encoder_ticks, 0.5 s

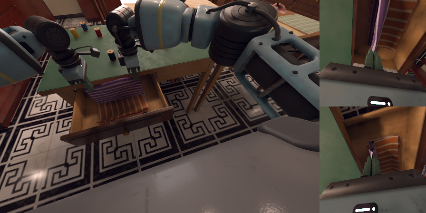R joints 133 6 -100 61 -79 85 -36, 626 -25 797, 0 0 -100, -100 0 0, 2. L joints 129 29 -91 78 92 -91 -40, 619 172 796, 0 1 -100, -100 -1 0, 2. Torso joints 253. Base. Camera 226 -21 1139, 52 -16 -84, -30 -96 0
3566,2116,908,2744,1147,3014,1637,2,3511,2373,1011,2936,3091,1018,1592,2,253,0,0,2048

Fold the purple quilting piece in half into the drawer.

3561,2153,878,2860,1140,2967,1711,1,3483,2414,1004,3036,3070,1042,1652,0,253,0,0,2048
